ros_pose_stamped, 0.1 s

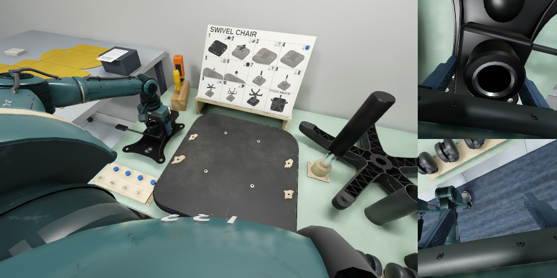R 268 -422 251, -1 0 -100, 0 -100 0, 110. L 433 498 64, -1 0 -100, -20 98 0, 88. Base. Head 32 48. Camera 97 42 585, 57 35 -74, 52 -85 0
right_pose: {position: {x: 0.2682, y: -0.4217, z: 0.2509}, orientation: {x: 1.000, y: -0.001, z: -0.006, w: 0.001}}
right_gripper: {position: 0.1100}
left_pose: {position: {x: 0.4328, y: 0.4976, z: 0.0643}, orientation: {x: 0.099, y: -0.995, z: 0.000, w: 0.005}}
left_gripper: {position: 0.0878}
base: {forward: 0.0000, left: 0.0000, turn_left: 0.000}
head: {pan: 0.552, tilt: 0.837}

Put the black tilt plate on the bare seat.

right_pose: {position: {x: 0.2677, y: -0.4223, z: 0.2505}, orientation: {x: 1.000, y: -0.001, z: -0.005, w: 0.000}}
left_pose: {position: {x: 0.4355, y: 0.4911, z: 0.1283}, orientation: {x: 0.100, y: -0.995, z: -0.001, w: -0.001}}
left_gripper: {position: 0.0778}
